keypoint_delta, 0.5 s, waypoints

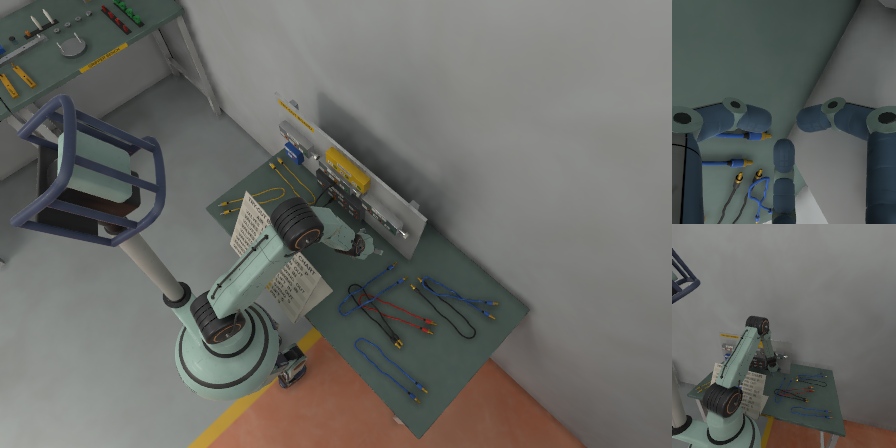R 92 1427 574, 32 90 31, 74 -44 51, 23, tips 0 -20 133, 17 10 133, -17 10 133. Base. Camera 2278, -2 90 43, 100 2 0

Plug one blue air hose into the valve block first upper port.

R539550453515486538530492479t500500500i500500500m499500500 B500500500
